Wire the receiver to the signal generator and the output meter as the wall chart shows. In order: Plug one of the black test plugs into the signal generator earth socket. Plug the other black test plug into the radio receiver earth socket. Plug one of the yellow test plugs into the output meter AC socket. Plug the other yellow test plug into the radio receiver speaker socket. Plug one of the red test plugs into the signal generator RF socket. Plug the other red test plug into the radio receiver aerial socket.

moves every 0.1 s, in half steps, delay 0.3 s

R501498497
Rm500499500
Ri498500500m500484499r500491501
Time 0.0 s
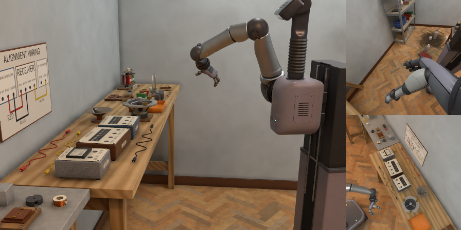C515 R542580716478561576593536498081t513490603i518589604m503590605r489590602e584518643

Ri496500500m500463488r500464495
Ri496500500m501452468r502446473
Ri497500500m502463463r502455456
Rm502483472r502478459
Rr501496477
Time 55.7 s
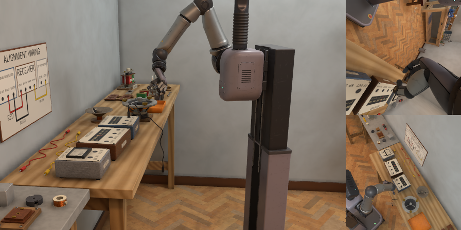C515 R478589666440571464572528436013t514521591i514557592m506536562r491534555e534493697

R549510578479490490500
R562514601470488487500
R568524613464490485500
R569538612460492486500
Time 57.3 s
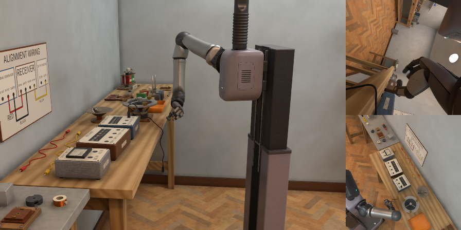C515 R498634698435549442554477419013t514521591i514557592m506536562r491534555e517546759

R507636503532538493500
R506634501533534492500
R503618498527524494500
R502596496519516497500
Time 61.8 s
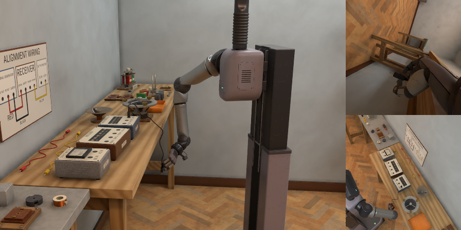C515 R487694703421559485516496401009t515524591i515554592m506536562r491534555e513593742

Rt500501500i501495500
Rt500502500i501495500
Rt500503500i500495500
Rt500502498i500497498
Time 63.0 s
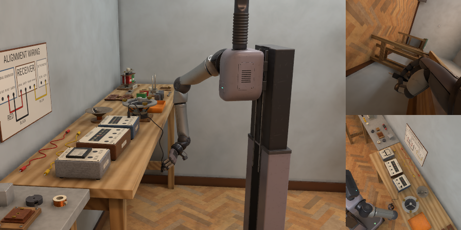C515 R487694703420559485516496401003t515526591i516547593m506536558r491534552e513593742

Ri503486490m500500497r500501498
hold
Rt501509496i502492495m500500499r500500499
Rt500501500i501500500m500500501r500499501
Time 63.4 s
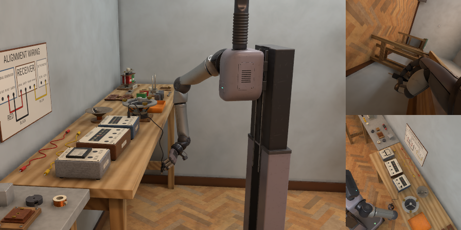C515 R487694703420559485516496401003t515526591i516547593m506536555r491534550e513593742

Rt500498500i500502500
Rt500496500i499503500
Rt500495500i499505500m500500501
Rt499493500i498510499m500500503r500500502
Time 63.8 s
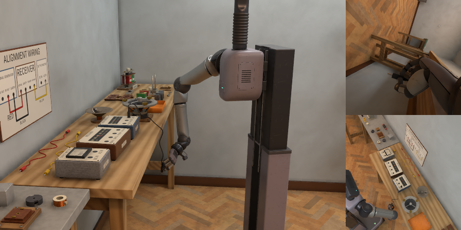C515 R487694703421559485516496401003t515526591i517547593m506536555r491534550e513593742

Rt500497500m500500505r500500504
Rt500499499m500500505r500500504
Ri499502500m500500504r500500503
Rt500501500r500500502
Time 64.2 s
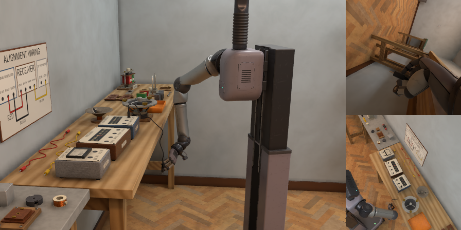C515 R487694703421559485516496401013t514520591i515556592m506536558r491534552e513593742

R497500499t500501500m500500502
R491500501i500499500
R490502499t501505500i501495500
R493500500i501495500
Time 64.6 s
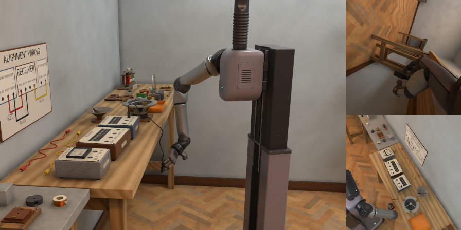C515 R486694703420559485516496401013t514521591i514558592m506536562r491534555e513593742

Rt500504500i501495500
Ri501494500
Ri500495500
Rt500502500i500495500
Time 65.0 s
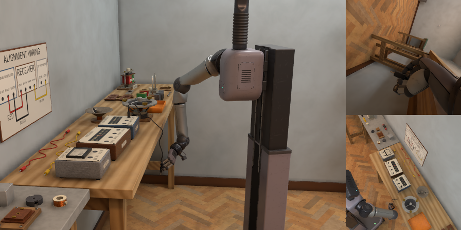C515 R485694703421559485516496401007t515525591i515553592m506536562r491534555e513593742

Rt500503500i500494500
Rt500503500
Rt500501499i501497498
Rt501507496i502492494m500500498r500500498
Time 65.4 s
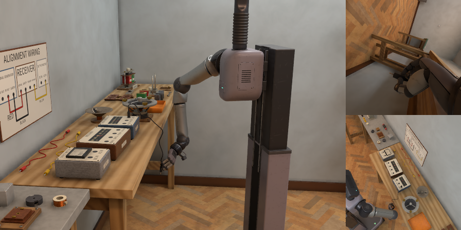C515 R485694703421559485516496401003t515527591i515548593m506536562r491534555e513593742

Rt502513492i503488490m500500497
Rt502515492i503487491r500500497
Rt502517491i503486491m500500497
Rt501517491m500500497r500500498
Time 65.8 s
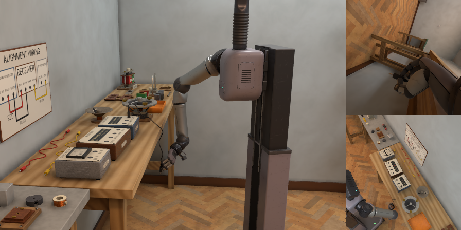C515 R485694703420559485516496401003t515526591i516547592m506536561r491534554e513593742

Rr500500498
Rm500500497r500500498
hold
Rt501517490m500500497r500501498
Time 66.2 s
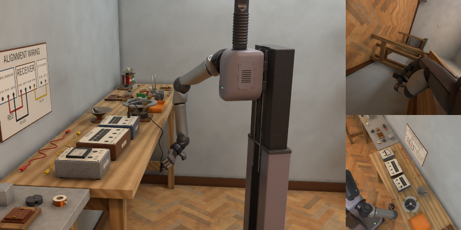C515 R485694703421559485516496401003t515526592i515546592m506536557r491534551e513593742

Rt501513493i502489494r500500498
Rt500505498i501496498m500500501r500499500
Rt500499500i500501500r500499501
Rt500497500i499502500
Rt500496500i499504500
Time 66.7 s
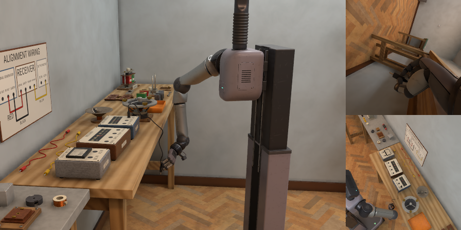C515 R485694703420559485516496401003t515526592i516546592m506536554r491534549e513593742

Rt500494500i499507500m500500501r500500501
Ri499509499m500500503r500500503
Rt499498499m500500505r500500504
Rt499501499r500500504
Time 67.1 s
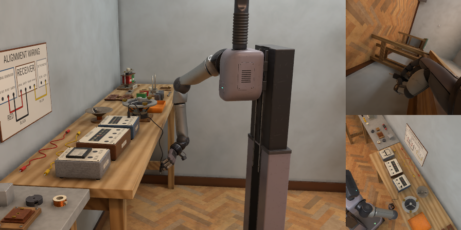C515 R485694703421559485516496401007t515523592i515549592m506536556r491533550e513593742

Rm499500503
R500500500501500502500
R502500499500500507500m500500501
R503500498498500516500e516516502
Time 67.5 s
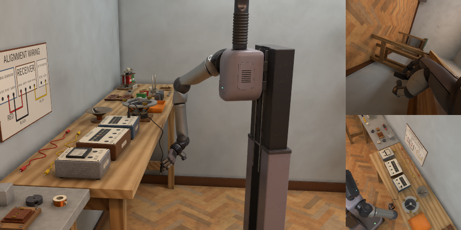C515 R485694703421559485516496401013t514521591i514557591m506536561r491533554e513593742

R508498497497500521500r500501501
R509498499496502527500
R509498499496502527500
R509500499496500527500
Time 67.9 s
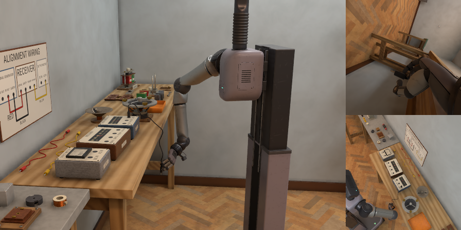C515 R485694703418555484516496401012t514522590i514557591m506536562r491533555e514596742

R506500498497500521500
R506500498499500517500
hold
hold
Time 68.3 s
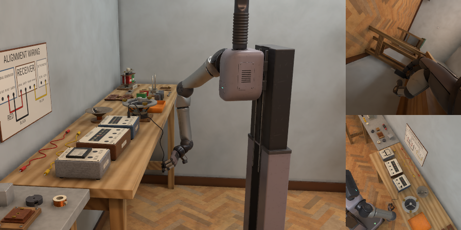C515 R486693703411542484516496401012t514522590i514557591m506536562r491534556e518600741

hold
hold
hold
R500498500
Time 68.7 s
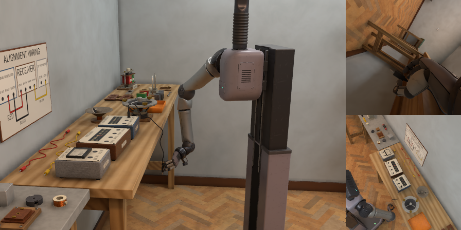C515 R487693703408537484516497401012t514522590i514557591m506536562r491534556e519602740

hold
hold
hold
hold
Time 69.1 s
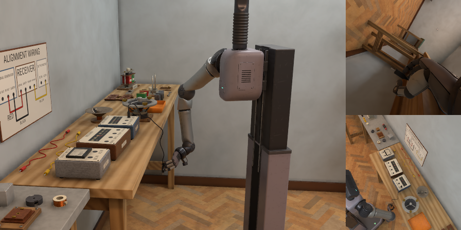C515 R487693703408537484516497401012t514522590i514557591m506536562r491534556e519602740

hold
hold
hold
hold
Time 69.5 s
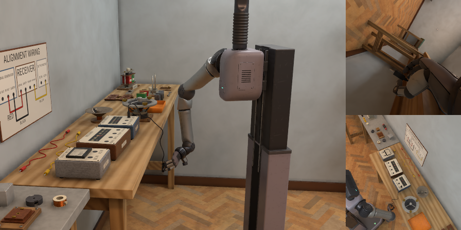C515 R487693703408537484516497401012t514522590i514557591m506536562r491534556e519602740

hold
hold
Rt500502500i500498500
Rt500505500i500495500
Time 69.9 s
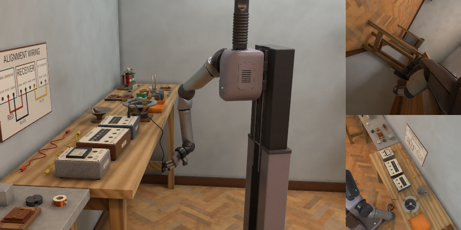C515 R487693703408537484516497401012t514522590i514557591m506536562r491534556e519602740

hold
Ri501495500
Ri501495500
Ri501495500
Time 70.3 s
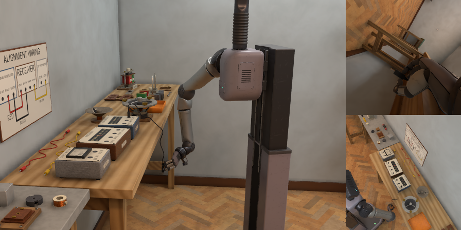C515 R487693703408537484516497401007t514525591i515554592m506536562r491534556e519602740

Rt500502500i500495500
Ri500495500
Rt501502498i500497498r500500499
Rt502508495i502492494m500500498r500500497
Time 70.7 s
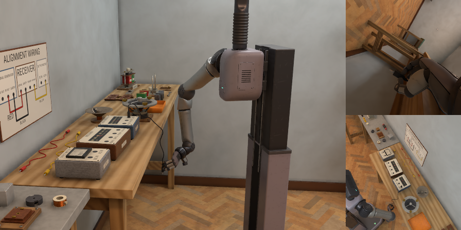C515 R487693703408537484516497401003t514527591i515549592m506536562r491534556e519602740

Rt502513492i503488491m500500497
hold
Rt501512495i502489494m500500497r500500498
Rt500507498i501493497m500500497r500500498
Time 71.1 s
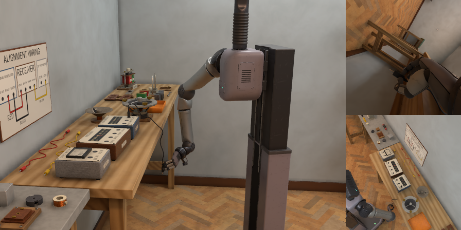C515 R487693703408537484516497401002t515527590i516547591m506536560r491534553e519602740

Rr500500498
Rm500500497r500500498
Rr500500498
Rt500504498i501496498m500500499r500500499
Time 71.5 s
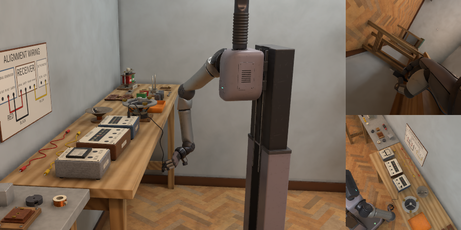C515 R487693703408537484516497401002t515527590i515547592m506536557r491534551e519602740

Rt500501500i500499500m500500501r500500501
Rt500499500i500501500m500500502
Rt500497500i500503500
Rt500496500i500504500
Rt500494500i499508499m500500501r500500501
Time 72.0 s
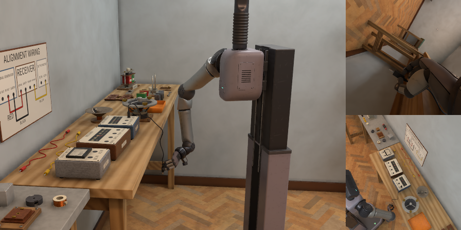C515 R487693703408537484516497401002t515527591i515548592m506536556r492534550e519602740

Rt500496500i499507499m500500503r500500503
Rt500498500m500500504
Rm500500504r500500503
hold
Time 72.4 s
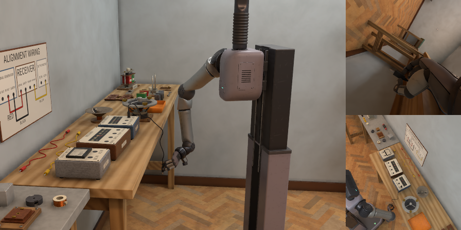C515 R487693703408537484516497401010t514522591i515554592m506536557r492534551e519602740

R499500496
R496498493r500500501
R494498492t500505500i500495500m499500501
R494498494
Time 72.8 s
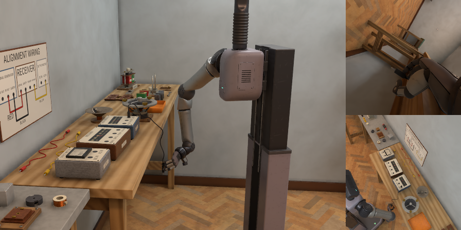C515 R487693703408537484516497401013t514521591i514557591m506536561r491534555e519602740

hold
Ri501495500
Rt500502500i501495500
Ri501495500
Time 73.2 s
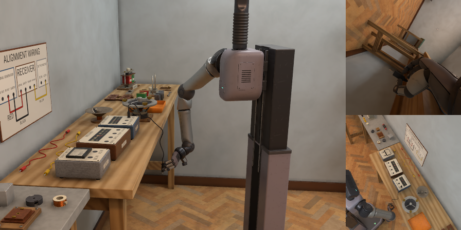C515 R486693702408537484516497401007t514525591i515553592m505536562r491534555e518602740

Ri500497500
Rt500502498i500496498m500501499r500500499
Rt501508495i501492495m500500498r500500497
Rt502513492i503488491m501500497
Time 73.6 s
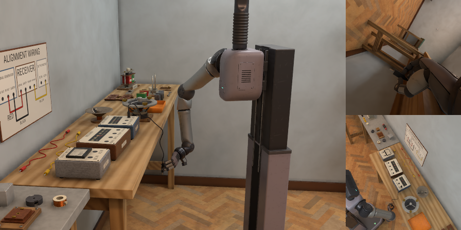C515 R486693702408537484516497401004t514526591i516549592m505536562r491534555e518602740

Ri503489493
Rt502513494i503487493m500500497r500500498
Rr500500498
Rm500500497r500500498
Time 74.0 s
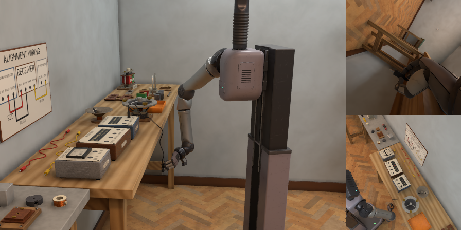C515 R486693702408537484516497401001t515528589i515548590m505536560r491534553e518602740

Rr500500498
hold
R501498497m500500497r500501498
R513482491
R532458483500502500500
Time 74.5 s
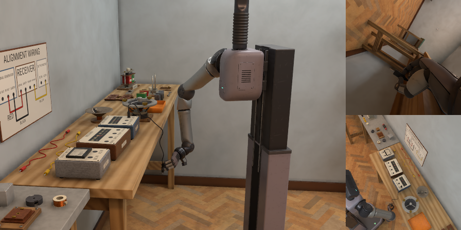C515 R486693702408537484516497401001t515528590i515547591m506536556r492534550e518602740

R547428469500506500500m500501499r500501498
R551400454500508500500e497436557
R542382436500510500500e500432558
R528374426500512500500
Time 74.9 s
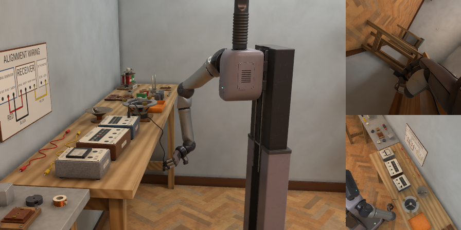C515 R489688700408537485515497401001t515528590i515547591m506536554r491535548e517598743

R513372417500514500500
R503372414500514500500
R496372411500514500500
R496374411500516500500e488474503
